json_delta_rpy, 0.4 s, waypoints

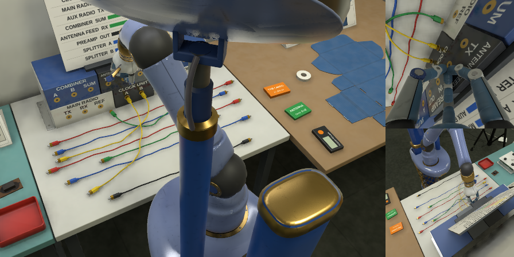R 648 24 153, 46 -1 -89, 89 1 46, 2, tips 0 -15 146, 6 -1 143, -6 -1 142. Base. Camera -390 350 1024, 59 -34 -73, -49 -87 2

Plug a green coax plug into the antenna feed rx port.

{"arm": {"position": {"x": -19.6, "y": 0.2, "z": 3.2}, "rotation": {"roll": 0.0, "pitch": 0.1, "yaw": 0.1}, "grip": 0.00, "thumb": {"thumb_x": 0.0, "thumb_y": 0.4, "thumb_z": 0.0}, "index": {"index_x": -6.1, "index_y": -0.1, "index_z": -2.9}, "middle": {"middle_x": 5.3, "middle_y": 0.7, "middle_z": -2.2}}, "base": {"forward": 0.2, "left": 0.0, "turn_left": 0.0}}
